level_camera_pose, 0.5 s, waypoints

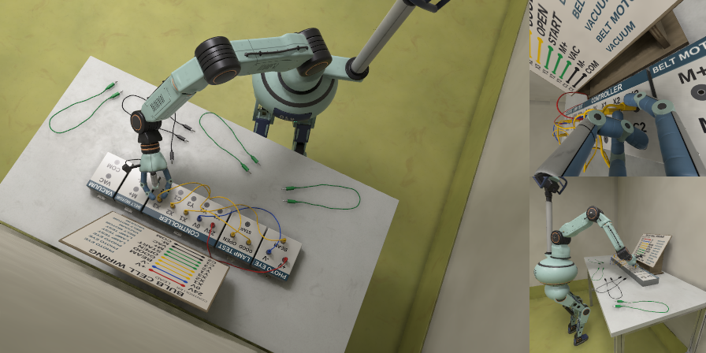R -194 1435 375, 15 52 -84, -7 85 52, 29, tips 0 29 102, 17 9 146, -17 9 147. Base. Camera 1531, 11 95 30, 99 -11 0
R451859344515552416493585552029t500500500i500500500m500500500 B500500500

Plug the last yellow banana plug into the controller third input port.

R452857344515548414494588548020i494497500m506497500
